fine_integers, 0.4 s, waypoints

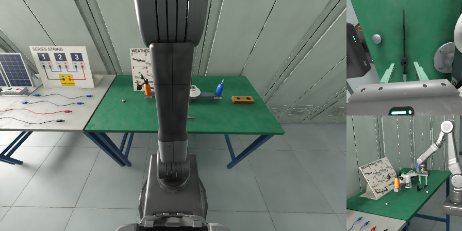R 388 -51 51, -1 1 -100, 100 -8 -1, 50. Base. Head 0 50. Camera -92 0 588, 64 0 -77, 0 -100 0
38817,-5083,5070,-23059,-21206,3,5021,0,0,0,2,8710

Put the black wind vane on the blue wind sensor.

39023,-4857,2556,-23100,-21188,30,5021,1,0,1,-3,8710
